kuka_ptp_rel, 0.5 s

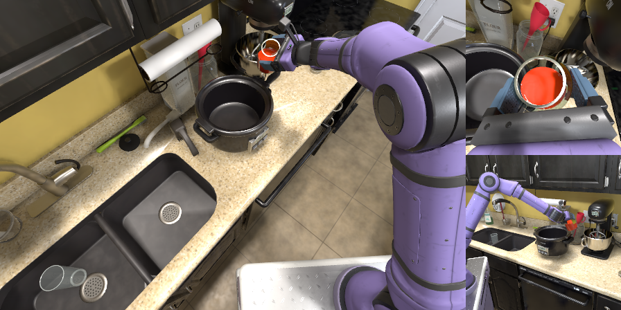R joints -32 34 -32 99 109 46 37, 964 145 1225, 65 63 -44, 76 -50 41, 81. Camera 321 307 1708, 48 -2 -88, -5 -100 0

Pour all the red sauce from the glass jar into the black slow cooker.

PTP_REL {A1 -2.78, A2 0.26, A3 -0.64, A4 0.38, A5 2.71, A6 0.16, A7 -7.25}
GRIP(71.4)
